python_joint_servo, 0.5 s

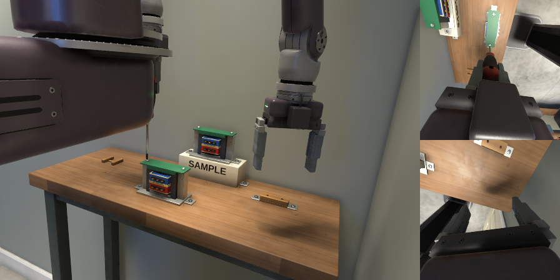R joints 22 29 34 99 -1 19 130, 387 -321 146, -1 0 -100, 48 -88 0, 94. L joints -27 17 29 96 2 38 -68, 396 10 256, -1 -2 -100, -100 5 1, 31. Torso joints 853. Base. Camera -141 -394 323, 88 39 -27, 42 -90 7
right.servo_j([0.381, 0.506, 0.589, 1.726, -0.010, 0.325, 2.268])
right.gripper.move(0.094)
left.servo_j([-0.474, 0.302, 0.506, 1.674, 0.042, 0.657, -1.180])
left.gripper.move(0.031)
torso.move(0.853)
base.move(0.000, 0.000, 0.000)

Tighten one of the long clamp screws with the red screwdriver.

right.servo_j([0.381, 0.507, 0.589, 1.725, -0.010, 0.326, 2.268])
left.servo_j([-0.471, 0.318, 0.511, 1.658, 0.047, 0.665, -1.768])
left.gripper.move(0.001)
